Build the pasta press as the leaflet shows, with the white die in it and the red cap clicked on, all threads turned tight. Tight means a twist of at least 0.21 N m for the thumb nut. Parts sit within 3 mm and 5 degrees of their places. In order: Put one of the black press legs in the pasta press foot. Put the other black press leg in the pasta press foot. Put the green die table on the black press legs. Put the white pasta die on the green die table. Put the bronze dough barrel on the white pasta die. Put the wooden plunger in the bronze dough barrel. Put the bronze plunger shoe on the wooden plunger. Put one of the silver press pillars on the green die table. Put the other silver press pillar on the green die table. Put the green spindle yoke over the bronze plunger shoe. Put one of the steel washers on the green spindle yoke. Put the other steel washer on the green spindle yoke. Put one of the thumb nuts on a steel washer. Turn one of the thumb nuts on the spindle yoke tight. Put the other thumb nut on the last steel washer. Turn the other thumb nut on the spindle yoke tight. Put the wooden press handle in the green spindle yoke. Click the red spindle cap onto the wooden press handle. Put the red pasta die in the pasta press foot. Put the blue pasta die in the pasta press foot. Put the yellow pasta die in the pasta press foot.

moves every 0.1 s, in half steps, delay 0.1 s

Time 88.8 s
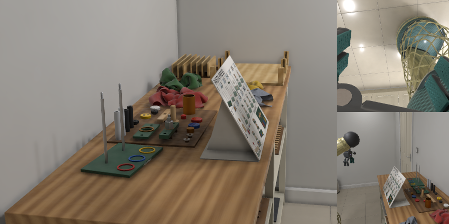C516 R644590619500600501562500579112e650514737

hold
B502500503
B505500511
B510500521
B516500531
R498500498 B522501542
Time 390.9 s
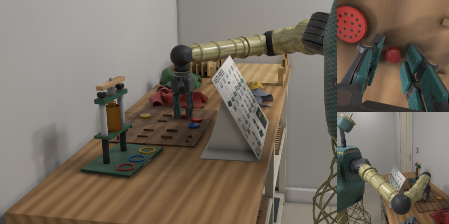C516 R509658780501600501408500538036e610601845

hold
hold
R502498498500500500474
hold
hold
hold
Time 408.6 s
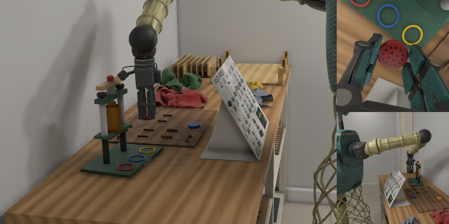C516 R474623669501600501505499600041e512514770

R438476418e467492419
R438482420e468500416
R451508436
R468538457
R482562481
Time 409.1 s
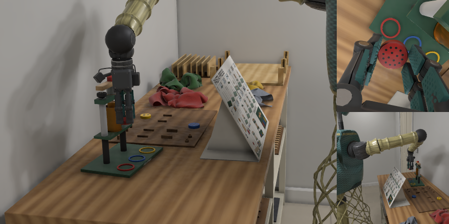C516 R461623650501600501505499600041e505515749

R495580497e488540482
R500588502e490548488
R502586502e492544487
R502578502e490542481
R502568502e493536485
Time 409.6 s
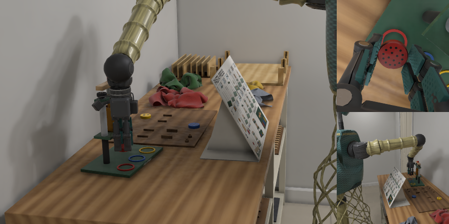C516 R460646649500600501505499600041e502527743

R502544502e496522491
R500522502e500512498
R500506500
hold
hold
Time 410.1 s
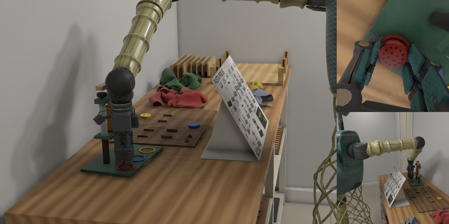C516 R460652649500600500505500600041e501530741

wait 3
R502500500
R502504502
R502508502
R502510502
R502508500
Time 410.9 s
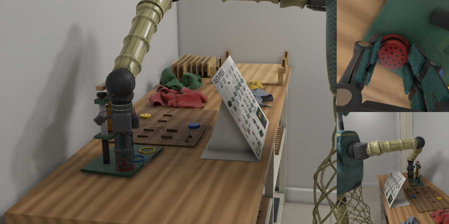C516 R460654650500600501505499600041e501531741

R502508500
R502508500
R502510500
R502508500
hold
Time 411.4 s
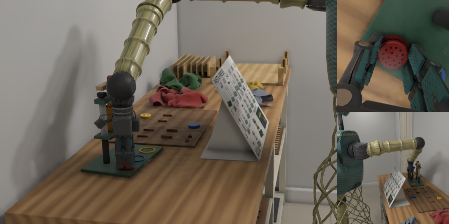C516 R460656650500600501505499600041e501532741

hold
R500498500
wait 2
R502500500502502500510
R502498500500502500507
R500498498500500500500
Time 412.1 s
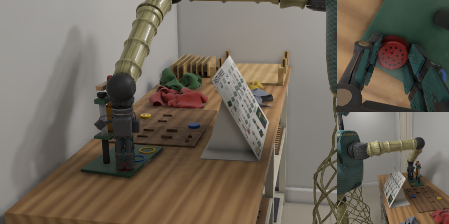C516 R460657650500600501505499600052e501532741

hold
hold
hold
R502468500e505486513
R502434500e506470519
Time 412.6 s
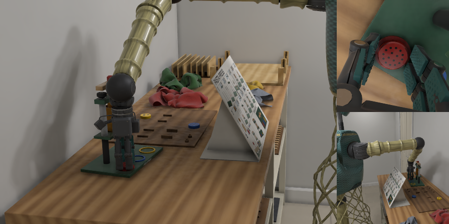C516 R460656650500600501505499600049e501531741

R502408500e508456523
R500396500e510448523
R502394500e512450522
R500390498e515448524
R502392500e516448521
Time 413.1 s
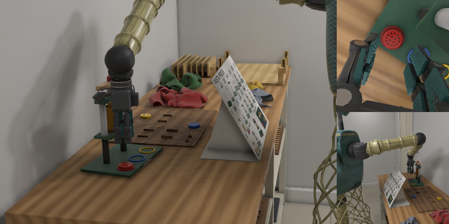C516 R460630650500600501505499600048e504517749

R505398505e516452521
R520430531502502498500e520468543
R538472560500506498503e527484568
R549508580500508500500e531498582
R553526590500510500504e534508585
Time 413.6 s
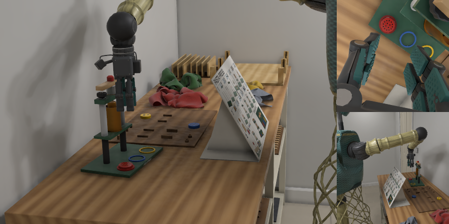C516 R465612659500600500508500600051e511510764

R555532587500510498500e536516585
R556532585502508498500e540520586
R556532585502508500500e544522585
R556532585502510500503e548522585
R555532587502510498500e553526586
